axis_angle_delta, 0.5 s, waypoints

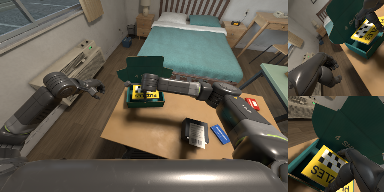R 465 -6 908, 2 0 -100, 100 2 2, 96, tips 15 -18 121, 21 108 123, 4 108 124, -13 107 122, -28 103 103. L 394 250 963, 1 0 -100, -97 26 -1, 26, tips 15 -27 124, 21 -68 125, 4 -67 125, -12 -68 121, -27 -70 109. Base. Head 0 54. Camera 73 2 1410, 57 0 -82, 0 -100 0

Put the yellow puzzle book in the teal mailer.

right position: 1.1 -0.1 -7.8; rotation: -0.01 1.00 -0.01 0.8; gripper: 9.6; thumb: -0.1 2.7 0.6; index: 0.0 -1.4 0.4; middle: 0.0 -0.8 0.1; ring: 0.0 -0.7 0.2; little: 0.0 0.0 0.0
left position: 0.0 0.0 0.0; gripper: 2.6; thumb: 0.0 -0.1 0.0; middle: 0.0 0.0 0.0; ring: 0.0 0.0 0.0; little: 0.0 0.0 0.0
